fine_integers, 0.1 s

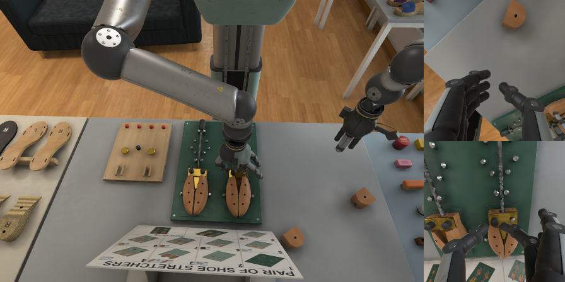R 435 -9 66, 0 0 -100, 0 100 0, 20, tips 0 -20 145, 23 83 143, 0 18 146, -23 87 141. L 373 326 137, 0 0 -100, 77 -63 0, 15, tips 0 17 145, 23 -16 147, 0 -15 147, -23 -15 147. Base. Camera 814 -42 775, -57 -5 -82, -5 100 -2
43543,-918,6621,45,31385,6,2023,0,-1987,14483,2303,8273,14281,0,1806,14638,-2303,8741,14067,37313,32625,13682,-28373,-13414,-46,1495,0,1722,14488,2303,-1584,14689,0,-1543,14705,-2303,-1548,14703,0,0,0

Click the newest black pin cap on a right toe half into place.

43520,-901,6791,33,31399,8,2221,0,-2007,14476,2303,9573,13481,0,1818,14634,-2303,9887,13274,37315,32618,13684,-28366,-13411,-52,1471,0,1708,14491,2303,-1552,14679,0,-1525,14704,-2303,-1605,14700,-1,-1,4
